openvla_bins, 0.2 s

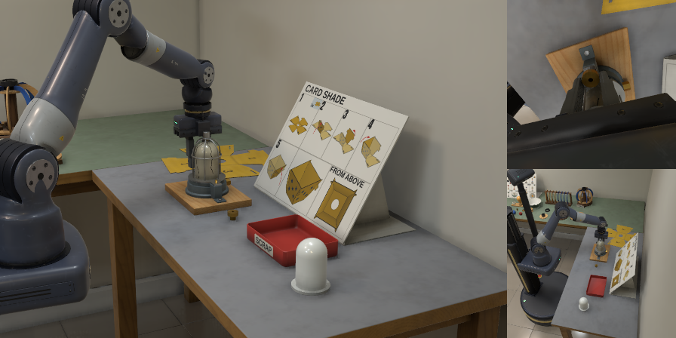R -138 -18 1871, -1 95 30, 90 -13 42, 27. Camera 632, 0 -95 -30

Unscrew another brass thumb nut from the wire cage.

124 125 138 128 128 128 61
